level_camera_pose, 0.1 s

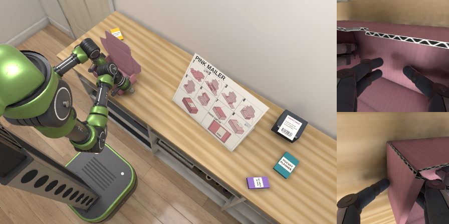R -234 1090 739, -3 89 45, -80 -29 53, 12, tips 0 -14 142, 12 15 146, -12 14 145. L -321 1086 824, 47 87 -13, -63 43 65, 34, tips 0 26 146, 12 -25 147, -12 -25 147. Base. Camera 1117, 0 88 47, 100 0 0
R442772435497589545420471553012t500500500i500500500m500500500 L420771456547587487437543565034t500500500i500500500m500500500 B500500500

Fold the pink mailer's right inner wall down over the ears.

R442773434498590544420472553000t500505499i500491497m500493498 L420775455548586484438546564051t500517503
